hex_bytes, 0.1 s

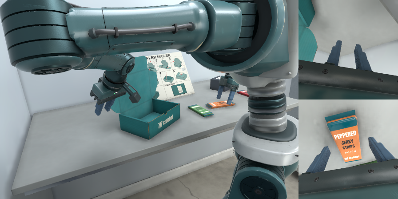R 382 387 1037, -26 96 -6, 22 0 -98, 88. L -175 246 637, -44 81 38, -64 1 -77, 30. Base. Camera 421, -2 33 94, 100 7 0

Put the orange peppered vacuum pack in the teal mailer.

7FE807823800800800327800800800800800800B96800800800
